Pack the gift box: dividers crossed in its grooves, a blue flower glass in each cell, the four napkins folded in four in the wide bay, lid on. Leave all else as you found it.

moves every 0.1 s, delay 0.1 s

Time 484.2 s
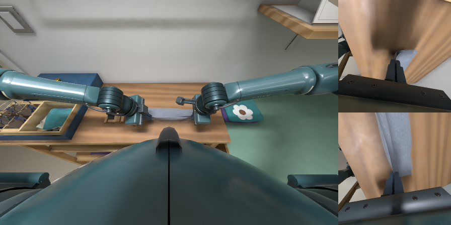C554 R530613318494595530499469595002e605538296 L480613317537588529499469595002e391536289 E500554

R500508489504500500500 L500508488503500500500
R500508489 L500507489503500500500
R500507489502500500500 L500506490
R500506490502500500500 L500506490502500500500
R500505492502500500500 L500505492
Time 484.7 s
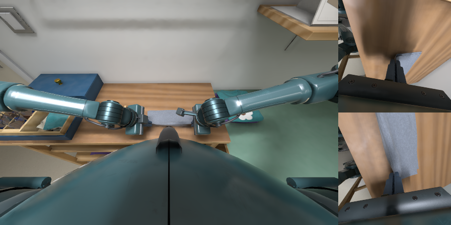C554 R530617312494593536499464593002e605543296 L480617311538586533499464593002e390542288 E500554

R500502495 L500503495501500500500
hold
hold
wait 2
R501500499500500500510 L500500498500500501510
R501500497500500500517 L500499496500500501517
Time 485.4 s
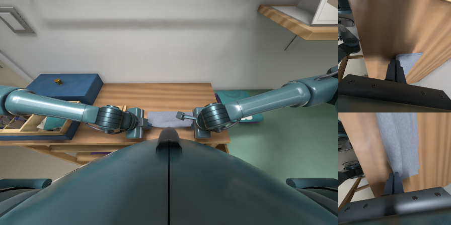C554 R530618310494593537499463593002e605544296 L480618310538586535499463593002e389544287 E500554

R500499495 L500499495
R500498495500500500517 L500498495500500500517
R500498494e499497501 L500498494
R500498494 L500498494
R500499494 L500498495
